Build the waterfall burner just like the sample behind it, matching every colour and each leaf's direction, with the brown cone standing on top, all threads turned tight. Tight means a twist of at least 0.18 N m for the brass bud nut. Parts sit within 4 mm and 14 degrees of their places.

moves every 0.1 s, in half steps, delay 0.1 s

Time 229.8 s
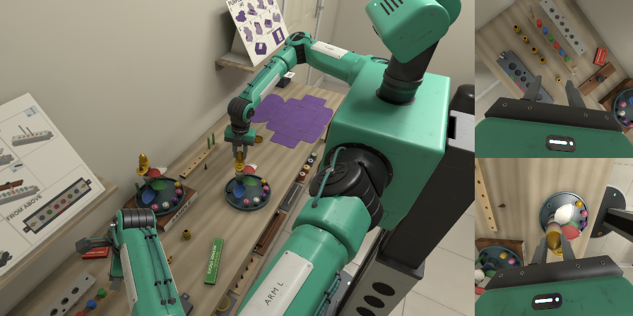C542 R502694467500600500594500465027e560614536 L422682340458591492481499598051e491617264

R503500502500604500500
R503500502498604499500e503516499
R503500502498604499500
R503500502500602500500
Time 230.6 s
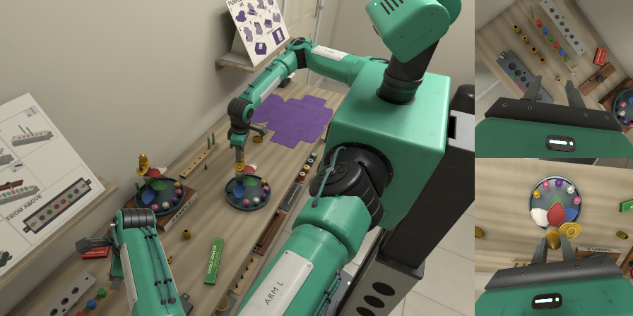C542 R502694467500600500464500407027e562620536 L422682340458591492481499598051e490616264

R503500502500604500500
R503500502500604500500
R503500502498604499500e504516500
R503500502498602499500
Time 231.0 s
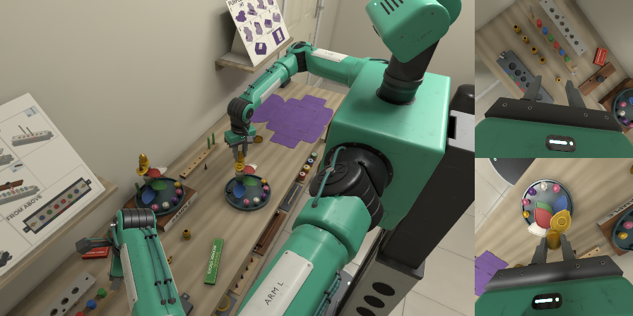C542 R502694467500600500409500459027e563624536 L422682340458591492481499598051e490616264

R503500502501586498500
R503500502501566498500
R503500502500536500500
R503500502500512500500
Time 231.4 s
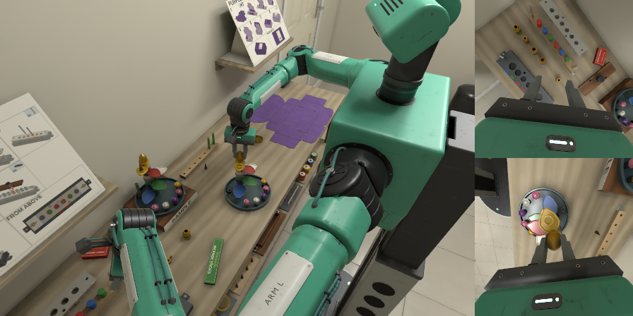C542 R502694467500600500403500522027e564627536 L422682340458591492481499598051e491616264

hold
hold
R503500502500500500511
hold
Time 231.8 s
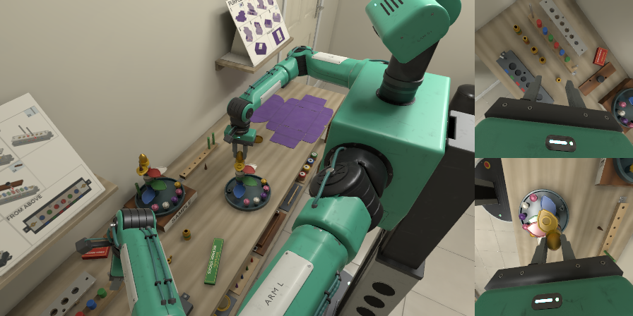C542 R502694467500600500404500528027e564627536 L422682340458591492481499598051e491616264

hold
hold
R503498499500494500500
R503498499500472500500
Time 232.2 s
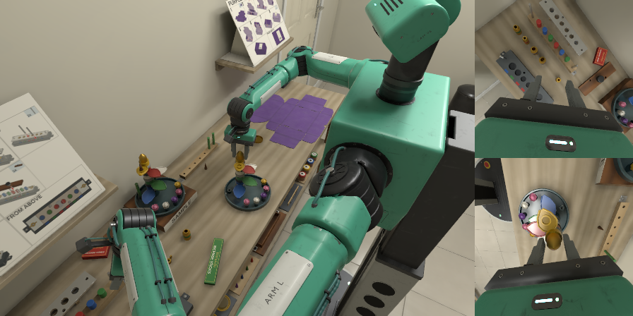C542 R502695467500600500404500528038e564627536 L422682341458591492481499598051e490616264

R503498499500448500500e494488499
R502498501500422500500
R503498502501404503500e495478501
R503498502499398502500
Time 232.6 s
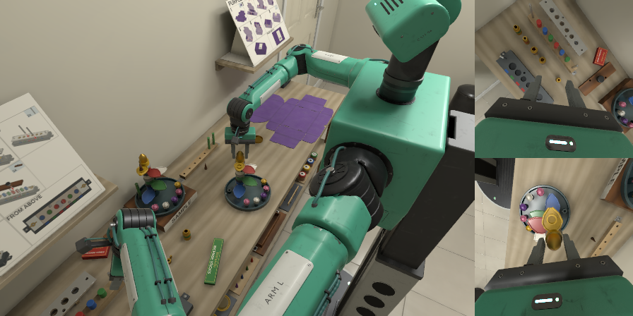C542 R502695467501600500400501491038e563625536 L422682340458591492481499598051e491616264

R504498500500398500500
R503498499500398500500e492484498
R503498499500396500500
R502498501499396502500
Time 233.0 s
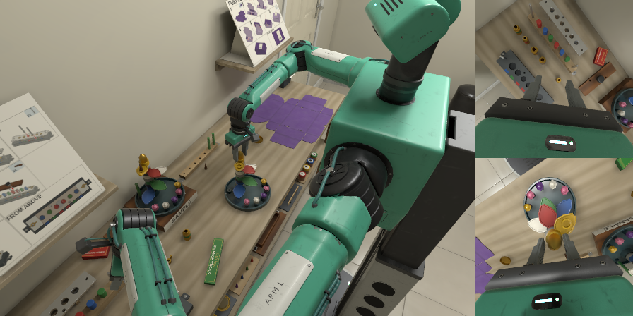C542 R502695467500600500435500424038e562621536 L422682340458591492481499598051e491616264

R502498501499396502500e496484500
R503498502500398500500
R502498501500396500500
R502498501502396501500e494484499
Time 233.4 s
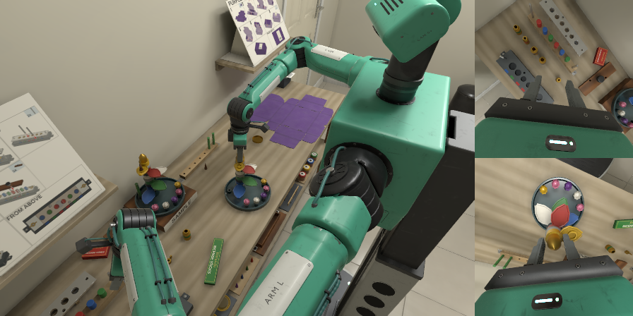C542 R502694467500600500509500400038e561618536 L422682340458591492481499598051e491616264

R504498500501396503500
R503498499499396502500
R502498501500398500500e491488495
R502498501500396500500
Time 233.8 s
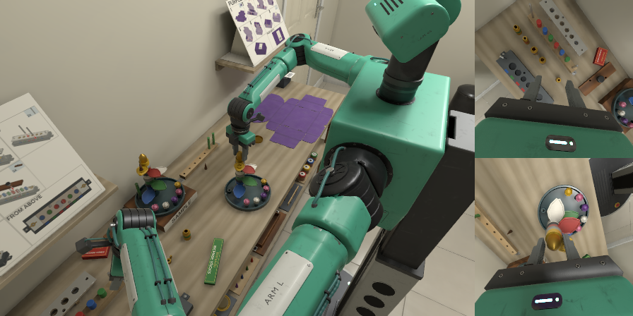C542 R502694467500600500577500436038e560615536 L422682340458591492481499598051e491616264

R503498499500396500500e493488496
R504500500499396502500
R503498502499398502500e495486497
R503498502501396503500
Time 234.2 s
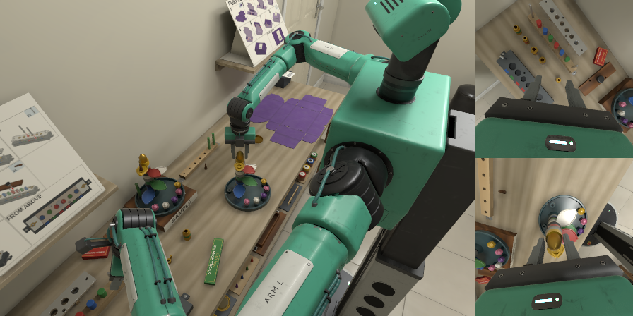C542 R502694467500600500600500509038e559612536 L422682340458591492481499598051e490616264

R503498499501396503500
R503498499500398500500e493488496
R502498501500396500500
R502498501499396502500
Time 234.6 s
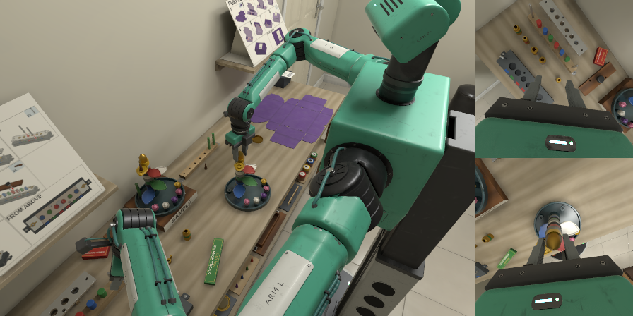C542 R502694467500600500564500577038e559610535 L422682340458591492481499598051e491616264

R504500500499396502500e495492497
R503498502502398501500
R502498501502400501500
R503498499500414500500
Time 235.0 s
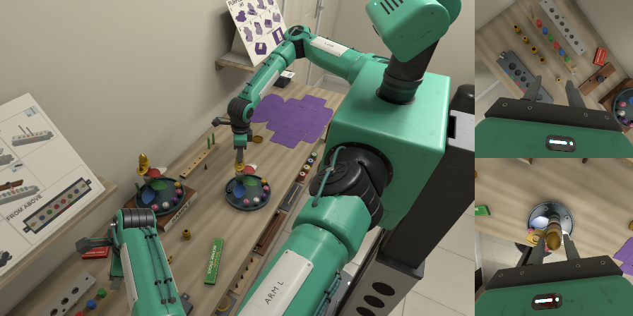C542 R502694467500600500491500600038e558607535 L422682340458591492481499598051e491616264

R503498499499434502500e498490499
R503498502499464502500
R503500502500488500500
hold
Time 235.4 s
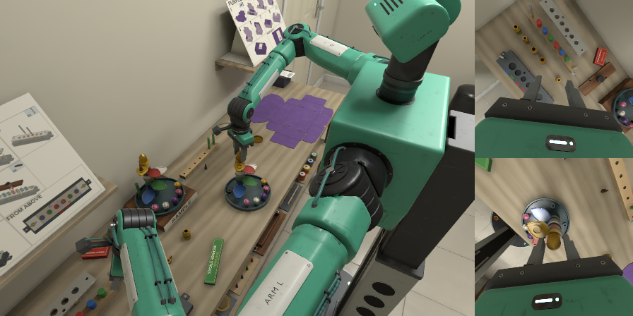C542 R502694467500600500444500583038e558606535 L422682340458591492481499598051e491616264

R503498499500500500495
hold
R503498499500500500495
hold
